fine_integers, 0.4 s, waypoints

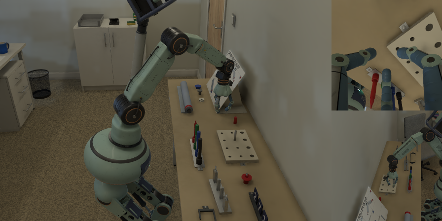R 360 338 925, 0 -1 -100, 62 -79 1, 41, tips 0 -28 146, 24 14 147, -25 14 147. Base. Camera 484 -1245 1793, -23 84 -49, 97 26 -1
35962,33833,92524,29629,10272,-17,4093,0,-2830,14619,2431,1422,14699,-2512,1438,14660,0,0,0

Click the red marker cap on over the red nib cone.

42401,42482,89029,29665,10295,101,4093,0,-2840,14617,2454,1437,14647,-2506,1425,14665,-10,3,-1
